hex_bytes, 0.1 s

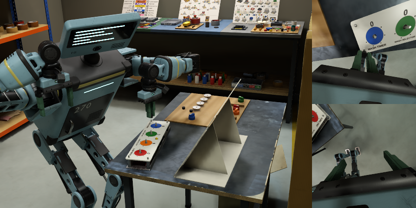R -382 512 1275, -1 100 0, -67 -1 -74, 109. L -52 695 1608, 0 100 0, -70 0 -71, 15. Base. Camera 776, -1 37 93, 100 4 0

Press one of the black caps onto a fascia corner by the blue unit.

800800800800800800019801802819800800800FF1800800800
